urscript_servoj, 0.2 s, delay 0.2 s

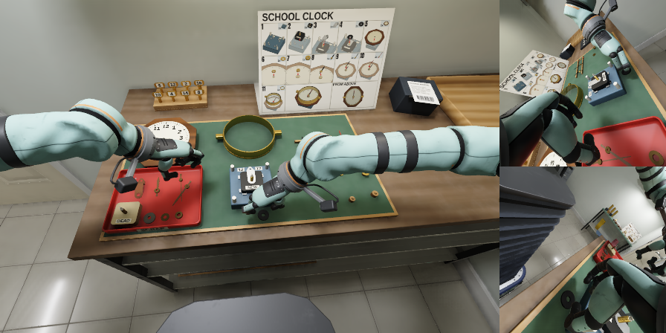R joints 72 59 -79 123 99 -49 -12, 361 -63 38, 3 2 -100, -13 99 1, 22, tips 14 15 90, 14 64 91, 6 37 62. L joints 77 70 -73 124 88 -52 31, 437 110 109, 1 -1 -100, -51 86 -1, 18, tips 14 -18 90, 14 -61 91, 5 -37 62. Torso joints 227. Base. Head -5 46. Camera 148 -7 520, 58 -6 -81, -8 -100 1
servoj([1.2567, 1.0331, -1.3740, 2.1404, 1.7310, -0.8498, -0.2113]) # right
rq_move(185) # right
set_thumb([0.014, 0.015, 0.090]) # right
set_index([0.014, 0.064, 0.091]) # right
set_middle([0.006, 0.037, 0.062]) # right
servoj([1.3430, 1.2173, -1.2672, 2.1703, 1.5408, -0.9117, 0.5385]) # left
rq_move(198) # left
set_thumb([0.014, -0.018, 0.090]) # left
set_index([0.014, -0.061, 0.091]) # left
set_middle([0.005, -0.037, 0.062]) # left
set_torso([0.227])
set_base([0.000, 0.000, 0.0000])
set_head([-0.0860, 0.8015])

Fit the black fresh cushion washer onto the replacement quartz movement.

servoj([1.2349, 1.0215, -1.3801, 2.1222, 1.7097, -0.8387, -0.2270]) # right
rq_move(184) # right
set_middle([0.005, 0.037, 0.062]) # right
rq_move(197) # left
set_thumb([0.013, -0.018, 0.091]) # left
set_index([0.013, -0.061, 0.092]) # left
